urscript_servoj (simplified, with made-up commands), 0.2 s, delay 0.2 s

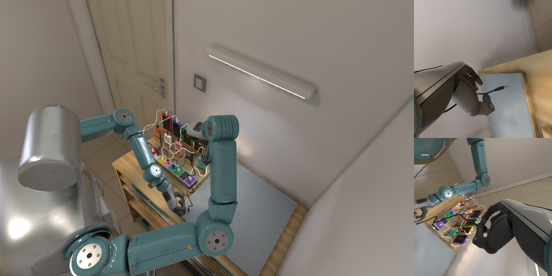R joints 100 30 -40 87 100 -99 -45, 488 -125 1291, 41 8 -91, -20 98 0, 5, tips 21 32 107, 22 58 108, 6 46 63. L joints 87 13 -116 103 7 -21 13, 430 -122 889, 67 -35 -65, 47 88 1, 16, tips 17 -25 107, 17 -69 108, 6 -43 74. Torso joints 319. Base. Camera 131 -503 1843, 50 50 -71, 77 -63 9
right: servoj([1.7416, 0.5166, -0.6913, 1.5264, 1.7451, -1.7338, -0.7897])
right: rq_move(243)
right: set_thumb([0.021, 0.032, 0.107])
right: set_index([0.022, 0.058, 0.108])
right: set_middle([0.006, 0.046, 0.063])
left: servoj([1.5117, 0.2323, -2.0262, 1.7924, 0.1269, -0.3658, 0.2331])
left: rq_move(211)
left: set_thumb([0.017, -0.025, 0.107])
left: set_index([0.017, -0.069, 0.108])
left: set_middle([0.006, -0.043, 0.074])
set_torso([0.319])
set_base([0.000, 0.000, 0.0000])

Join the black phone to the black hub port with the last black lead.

right: servoj([1.7303, 0.5210, -0.6912, 1.5386, 1.7428, -1.7276, -0.7884])
right: rq_move(255)
right: set_thumb([0.022, 0.041, 0.102])
right: set_index([0.021, 0.047, 0.101])
left: servoj([1.6797, 0.1001, -2.1783, 1.6596, 0.3755, -0.1541, 0.2926])
set_base([0.000, 0.000, 0.0003])
